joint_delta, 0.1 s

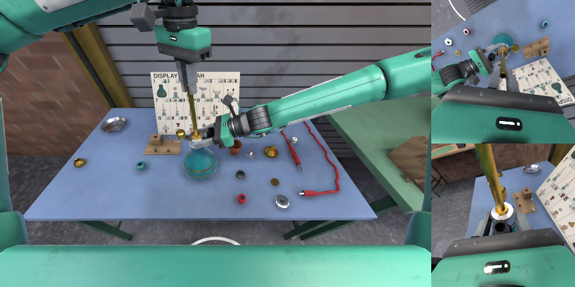R joints 117 30 -128 121 -125 -9 42, 479 59 184, 5 90 -42, 100 -6 0, 53. L joints 118 27 -84 101 -61 103 -136, 479 66 366, -1 0 -100, 56 83 0, 14. Torso joints 473. Base. Head 0 48. Camera 132 0 543, 67 0 -74, 0 -100 0

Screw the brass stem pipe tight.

R504489488498500500505490 L495503505500499499482486 B500500500
